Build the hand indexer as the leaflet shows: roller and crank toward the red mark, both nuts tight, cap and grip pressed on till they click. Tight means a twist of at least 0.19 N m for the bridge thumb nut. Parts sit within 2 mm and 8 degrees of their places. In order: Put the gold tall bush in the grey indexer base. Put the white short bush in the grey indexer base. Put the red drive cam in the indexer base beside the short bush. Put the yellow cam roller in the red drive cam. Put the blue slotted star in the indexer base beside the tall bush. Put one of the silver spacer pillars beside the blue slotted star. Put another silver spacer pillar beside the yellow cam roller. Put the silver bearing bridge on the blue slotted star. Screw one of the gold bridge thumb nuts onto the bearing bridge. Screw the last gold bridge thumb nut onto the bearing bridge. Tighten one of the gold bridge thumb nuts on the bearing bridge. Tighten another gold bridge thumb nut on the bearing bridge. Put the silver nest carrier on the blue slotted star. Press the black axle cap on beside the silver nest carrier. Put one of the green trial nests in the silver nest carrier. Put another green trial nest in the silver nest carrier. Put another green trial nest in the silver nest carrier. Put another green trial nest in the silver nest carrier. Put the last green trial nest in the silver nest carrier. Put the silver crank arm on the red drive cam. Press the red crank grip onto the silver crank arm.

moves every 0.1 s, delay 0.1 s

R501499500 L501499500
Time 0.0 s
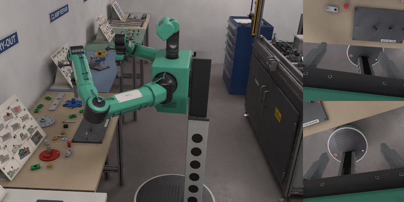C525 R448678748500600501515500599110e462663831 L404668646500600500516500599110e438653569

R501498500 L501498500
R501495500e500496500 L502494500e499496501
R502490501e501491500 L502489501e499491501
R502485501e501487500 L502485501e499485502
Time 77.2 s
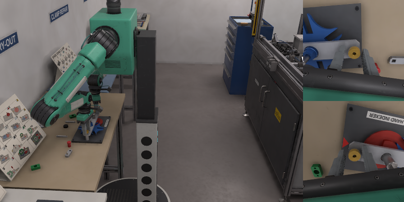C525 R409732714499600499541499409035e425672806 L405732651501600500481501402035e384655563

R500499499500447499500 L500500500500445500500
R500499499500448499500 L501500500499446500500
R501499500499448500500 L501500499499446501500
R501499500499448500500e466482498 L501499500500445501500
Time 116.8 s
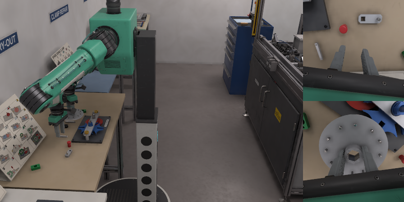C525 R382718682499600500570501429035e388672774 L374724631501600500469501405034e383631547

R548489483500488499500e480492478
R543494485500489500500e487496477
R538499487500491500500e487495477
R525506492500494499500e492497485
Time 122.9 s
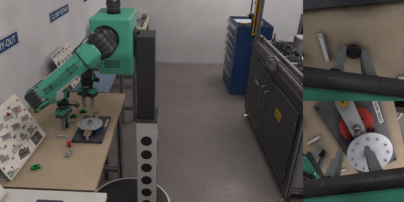C525 R401712696499600496596500473047e378653791 L364745691500600500469500405028e363657604

R480493539499482500500e502459544
R476493533499482500500e502460538
R473494528499482500500e502463530
R471495523499482500500
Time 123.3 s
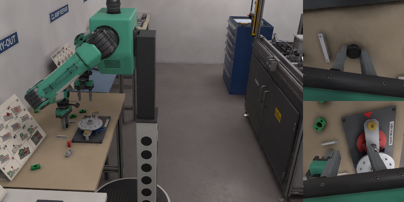C525 R392709712500600494600500501056e379636808 L364745691500600500469500405028e363657604

R469496520500482500500
R469497518500482500500
R468497516500482500500
R469498515500481500500
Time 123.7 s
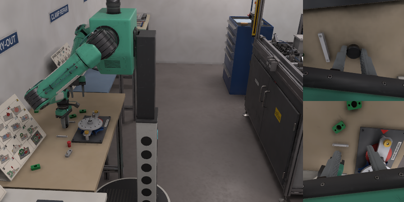C525 R379708721502600493597500525056e379627813 L364745691500600500469500405028e363657604

R469500514500481500500e495479503
R468502513501482501500
R467503511501482501500
R468506510501482501500
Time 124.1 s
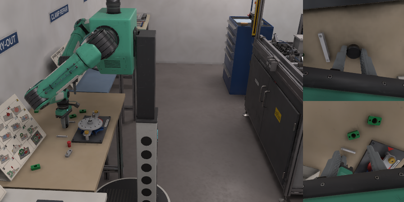C525 R365709727503600494586500551056e378618815 L364745691500600500469500405028e363657604

R467509509501482501500
R467511508502482502500
R467512507502481502500 L502492499
R468512506502481502500 L504479498
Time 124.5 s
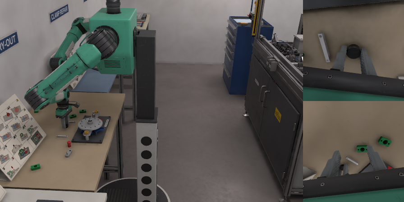C525 R350713732503600497569500573056e375616812 L364745691500600500469500405028e363657604

R468513506501482503500 L511469495
R469513506501482503500e489499487 L521467491
R469513506501482503500 L530469488
R468513506501482503500 L538473485
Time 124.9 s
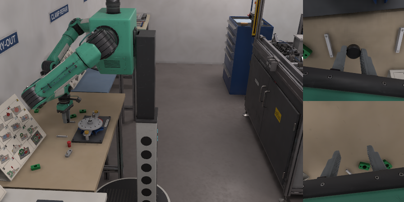C525 R335719735500600500545500589056e370616807 L369734689500600500469500405028e361653600

R469514506501482502500 L542477483
R468514506501482503500 L543478483
R469514506501482503500 L543480483
R469515505500482503500 L543482483
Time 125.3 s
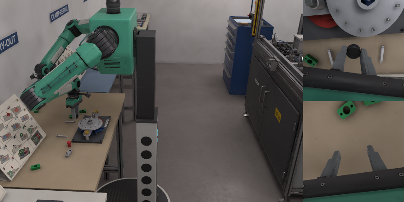C525 R321726738497600501519500598056e366618801 L386723682500600500469500405028e363652594

R470516505500482503500 L540486484
R472518506500483503500 L534493487
R477520504500486503500 L525501491
R485521503500490502500 L515509494
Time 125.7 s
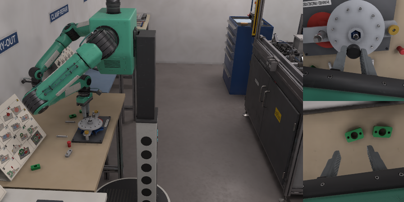C525 R307733740493600499493500600056e364623795 L403718676500600500469500405028e366655591

R493516501500495502500 L508510497
R498507501 L503506498
L501501499
R501499500500500500500
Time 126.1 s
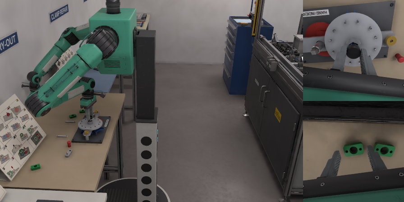C525 R302740741491600498483500599056e363628791 L407721674501600500469500405028e368658590

hold
hold
R501506499500499500500 L501503500
R501512499 L501506500
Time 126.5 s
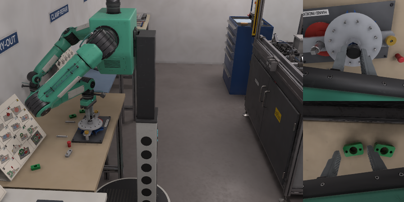C525 R302740741491600498483500599056e363628791 L407721674501600500469500405028e368658590

R501512500500499500500 L501507500
R500508500500500500460 L501506500
R501504499500500500460 L501506500
R501500499500500501460 L501506500
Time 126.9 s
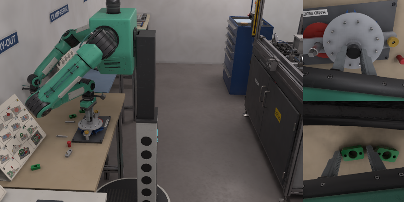C525 R302745741492600498482500598044e363632788 L406724674501600500469500405028e369659590

R502500500500500501490 L501506499
R501500500500500500490 L501507499
R501500500500500500490
hold
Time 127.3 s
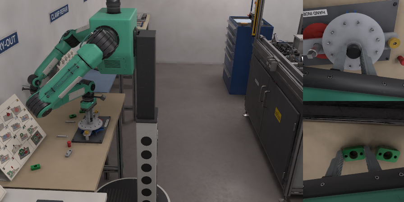C525 R302745741491600498482500598043e363632788 L406725674500600500469500405028e369659590

L501503500
L501500500
L501498500
L501496500
L501495500
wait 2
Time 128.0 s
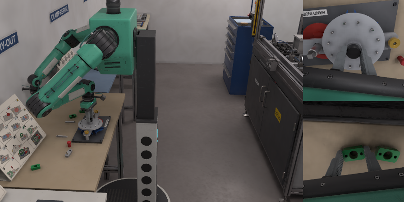C525 R302745741491600498482500598043e363632788 L406725674501600500469500405028e369659590

L501495500500500500511
hold
hold
hold
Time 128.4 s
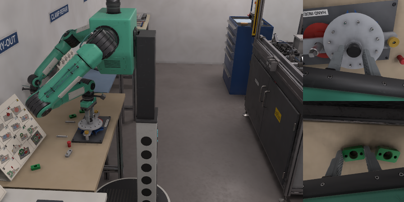C525 R302745741491600498482500598043e364632788 L407724674501600500469500405039e369658590

R502493499 L500494498
R505480498500502500500 L499481497
R512473494500506500500 L495476491500498500500
R522475490500510500500 L490482481500495500500
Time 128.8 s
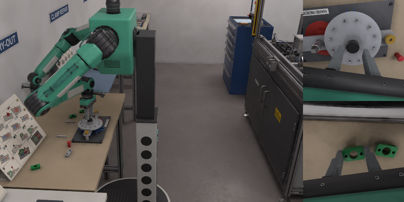C525 R303740740491600498484500599043e363629790 L406719673501600500469500405039e368657590

R530481485501513499500 L484492470500492500500
R535486481501516499500e500490505 L477500460500490500500
R537490480500518500500e500495503 L473506454500489500500
R537491480500519500500 L472509452500488500500
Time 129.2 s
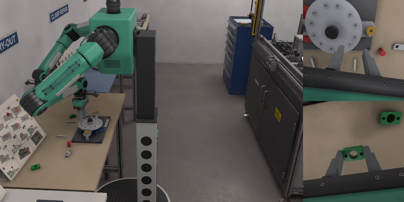C525 R318733732491600501509500600043e364622796 L395717657501600500484500401039e372646568

R538492481500519499500 L472509454500488500500
R539492481500518500500 L473509455499488501500
R538493482500518500500 L473510456499488501500
R538493481500518500500 L472510455500488500500
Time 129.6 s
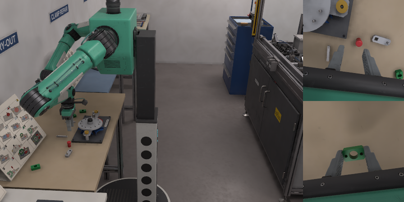C525 R335729724491600503537500593043e365624797 L383721637501600500503500400039e383635549

R538493481499518500500 L472510454500488500500
R538493481499518500500 L472510454500488500500
R538493481500519500500 L472510455500488501500
R538493481500518499500 L473510456500488501500
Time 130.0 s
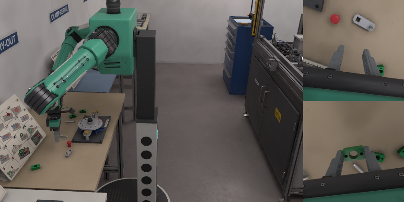C525 R349727717492600504558501581043e366628796 L371725619501600501519500402039e391628540

R538493482500518499500 L473511455500488500500
R538493482500518500500 L473511455499488500500
R538492481500518500500 L474512457499489501500
R538493481500518500500 L476515460500490501500
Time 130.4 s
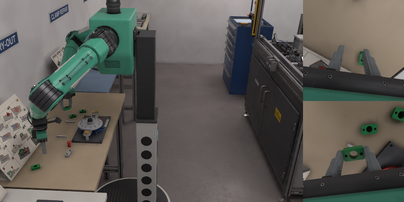C525 R366723708494600506578501562043e367635793 L359731599501600500537500407039e398622534

R538493482500518500500 L481518469500492500500
R538493481500518500500 L488520481500495500500
R537493482500518500500e503520481 L495515493
R538493482500518500500 L499506498499499501500
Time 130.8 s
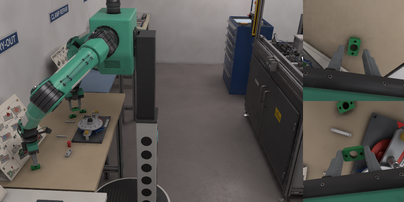C525 R382720700496600507592500539043e369644786 L351739587501600501546501411039e399623534

R539494482500518500500
R539496482500518500500
R538499483500518500500 L501499501500500500500
R534504486500516500500
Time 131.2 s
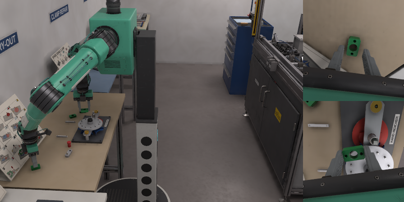C525 R398718691499600508599500512043e372655777 L351740587500600500546500411039e399623534

R526510490500512500500
R517515495500507500500
R509514498500504500500
hold
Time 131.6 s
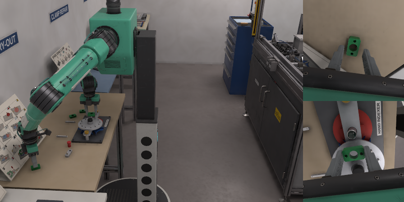C525 R408724687500600508600500495043e379665771 L351740587500600501547500411039e398624534

R501501501499500500500
hold
hold
hold
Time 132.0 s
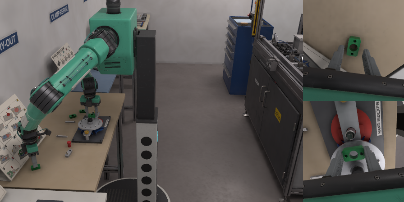C525 R408724687500600508600500495043e379665771 L351740587500600501547500411039e398624534

L502499501
R502499501 L502499502
hold
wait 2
R501503501 L501506501500501500500e495502503
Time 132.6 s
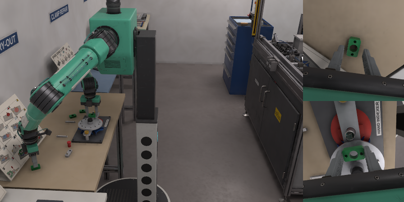C525 R408724687500600508600500495043e379665771 L351740587500600501547500411039e398624534

R501507501 L501512501e492506506
R501508502 L501512501500501500500e494506505
R500506501 L501508500
R501503501 L501503501
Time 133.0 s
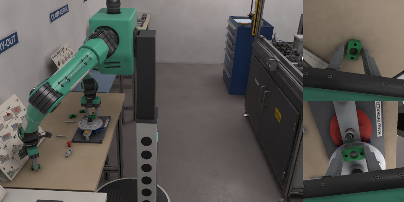C525 R408727687500600508600500495043e380666772 L351744587500600501545501411039e396625536

hold
hold
L501499500500500500461
hold
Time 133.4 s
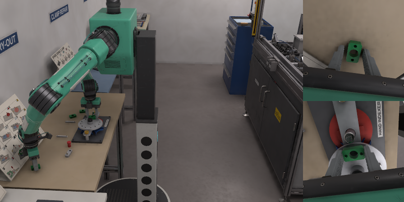C525 R408728687500600508600500495043e380666772 L351745587500600501545501411039e396626536

L501499501
hold
hold
hold
R501501501
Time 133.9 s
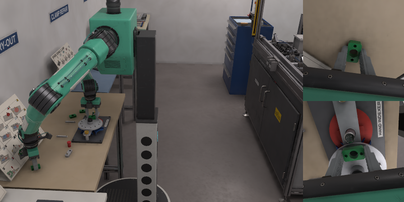C525 R408728687500600508600500495043e380666772 L351746587500600501545501411025e396626536

R501503501
hold
R501501501500500501510
R501500501500500501506
